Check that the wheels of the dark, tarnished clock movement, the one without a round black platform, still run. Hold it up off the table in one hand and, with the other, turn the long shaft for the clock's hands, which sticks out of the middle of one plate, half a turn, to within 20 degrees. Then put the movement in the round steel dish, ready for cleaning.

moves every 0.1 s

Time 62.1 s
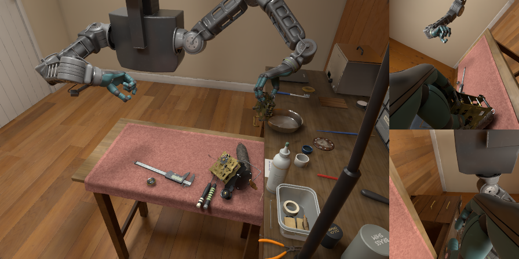C537 R450611446575563482526497597009t518530606i517565608m507544574r490540566e355607493 L574617450483587454597522507022t515474624i521439625m504436625r488438621e566539536

L545504523499494491500
L545505523499494492500
L544507523499495492500
L543509522500495493500
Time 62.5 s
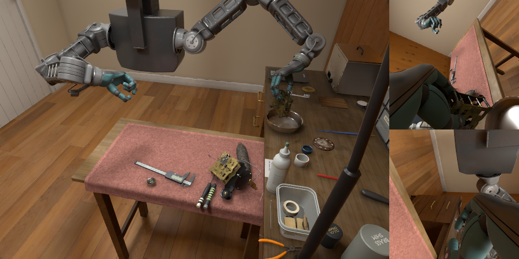C537 R450611446575563482526497597009t518530606i517565608m507544574r490540566e355607493 L593619459497588452598511515022t516474624i521439625m504436625r488438621e566539541

L536513518500497495500
L528516513
L515512507
hold
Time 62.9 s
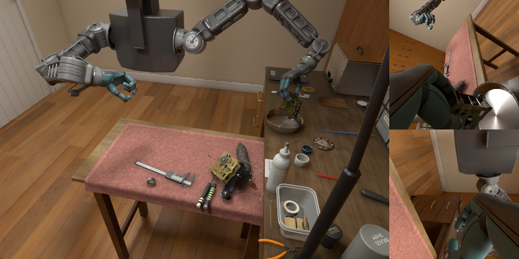C537 R450611446575563482526497597009t518530606i517565608m507544574r490540566e355608493 L602625464500588452598509517022t516474624i521439625m504436625r488438621e570543541

hold
L500499500
L500500500
L499508501500501499500
L498517502500502499500e503504495
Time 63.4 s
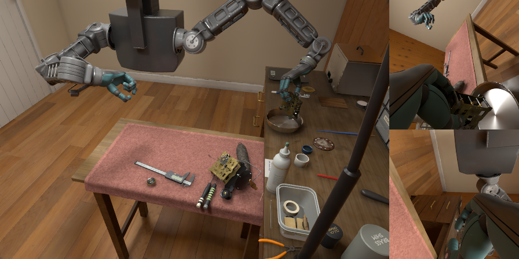C537 R450611446575563482526497597009t518530606i517565608m507544574r490540566e355607493 L602626464501588453598508516022t516474624i521439625m504436625r488438621e570543541

L497524502
L498524502501502500500
L499520501
L500516500
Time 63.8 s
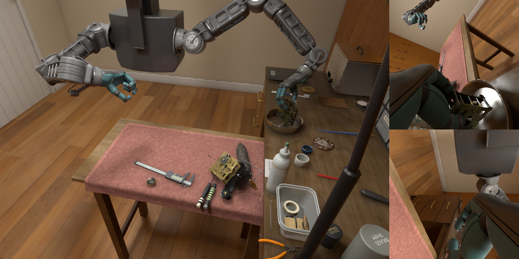C537 R450611446575563482526497597009t518530606i517565608m507544574r490540566e355608493 L601636465499589454599508514022t516474624i521439625m504436625r488438621e572547539

L500512500
L500510500
L500505500
Lm500508497r499500500
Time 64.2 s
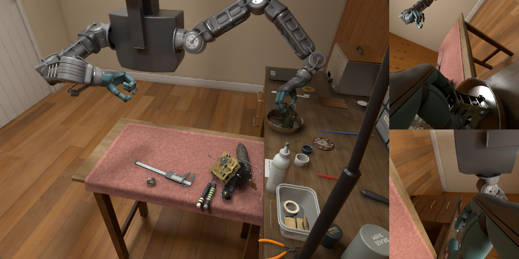C537 R450611446575563482526497597009t518530606i517565608m507544574r490540566e355607493 L601639465500588453599508514022t515474624i521439625m504436625r488437621e574548538

L500503501
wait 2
Lt501479494
L499503500t500490498i500505499m500504499
Lt500501500i500499500m500499500r500499500
